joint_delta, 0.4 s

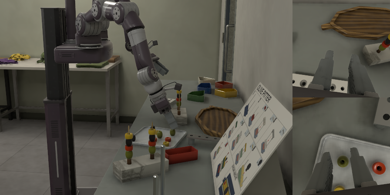R joints 53 67 16 74 74 23 57, 437 -549 913, 47 0 -88, 0 -100 0, 32. L joints -46 12 71 83 25 -43 173, 428 -104 1050, 74 -35 -57, -44 -90 -1, 28. Torso joints 872. Base. Camera 310 -1877 1347, 1 97 -24, 100 -1 0

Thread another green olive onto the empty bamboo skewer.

R500540510458524496473494 L500500500500499500501500 B500500500
